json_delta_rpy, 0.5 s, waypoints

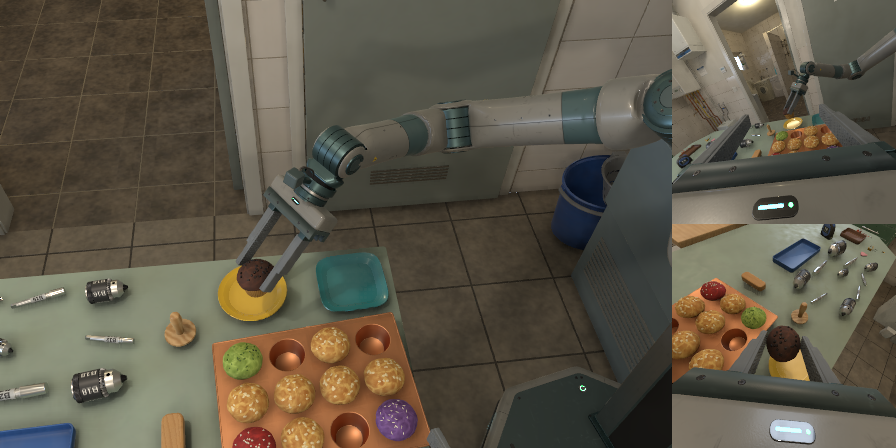R 761 -343 990, 67 26 -69, 37 -93 0, 62. L 696 87 1161, 9 -99 -7, -98 -8 -19, 128. Camera 848 313 1899, -22 -61 -77, -95 32 2

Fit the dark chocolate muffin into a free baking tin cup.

{"right": {"position": {"x": -18.3, "y": 122.1, "z": -6.7}, "rotation": {"roll": 0.3, "pitch": 0.0, "yaw": 15.2}, "grip": 0.48}, "left": {"position": {"x": 0.2, "y": 0.4, "z": -0.2}}}
